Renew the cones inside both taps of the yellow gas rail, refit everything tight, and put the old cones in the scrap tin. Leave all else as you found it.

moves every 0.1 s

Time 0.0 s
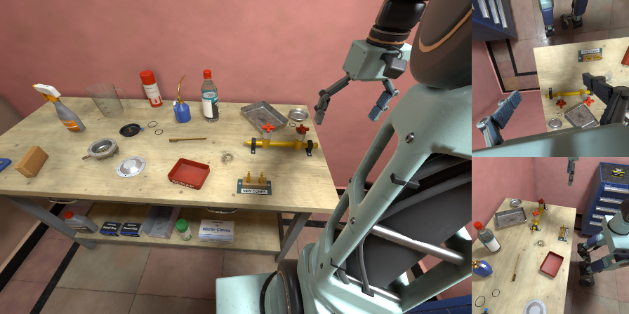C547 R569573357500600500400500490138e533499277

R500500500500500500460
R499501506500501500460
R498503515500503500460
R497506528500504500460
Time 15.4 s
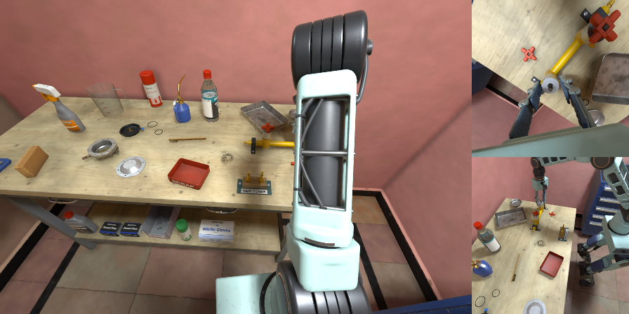C547 R564619403500600500431500572046e530523326

R500500500500559500500
R500500500500559500500
R500501500500558500500e484507506
R500501500500559500500
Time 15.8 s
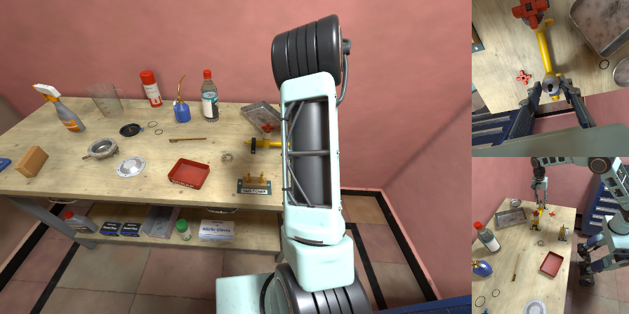C547 R563619403500600500502500600045e524526328

R500500500500559500500
R500500500500558500500
R500500500500559499500
R500500500499555500460
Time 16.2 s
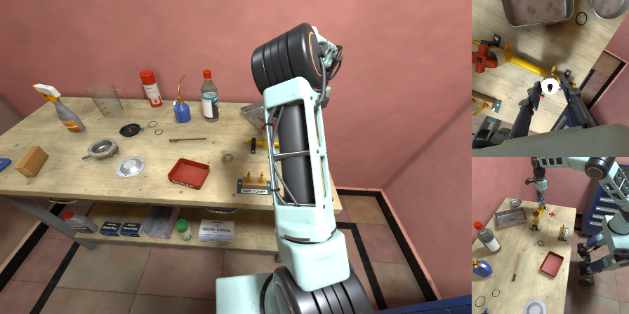C547 R564619403500600500586500551045e518529331

R500500500500535500460
R501500501500514500460
R500500500500504500463
hold
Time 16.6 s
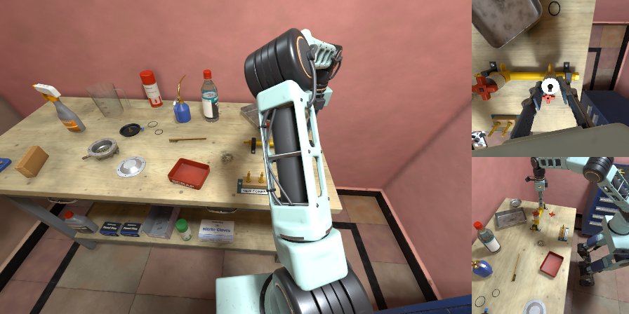C547 R563619403500600500598500520036e516531332

hold
R500500500500475500500
R500500500500450500500
R500500500500441500500e510493495
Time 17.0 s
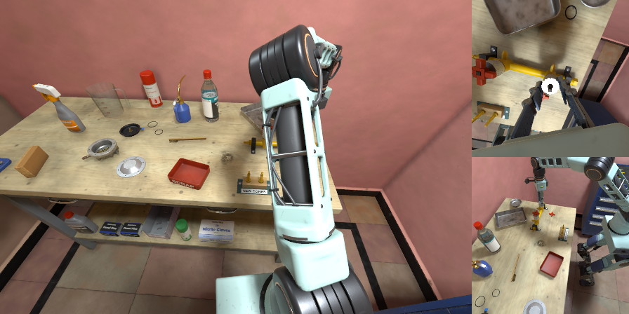C547 R563619403500600500584500555036e518529331

R500500500500441500500
R500500500500441500500
R500500500500442500500
R500500500500441501500
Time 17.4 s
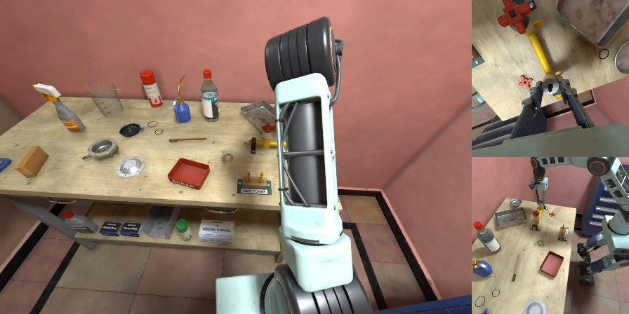C547 R563619403501600500510500600036e524526328

R500500500500441501500
R500500500500441501500
R500500500500441500500
R500500500500442500500
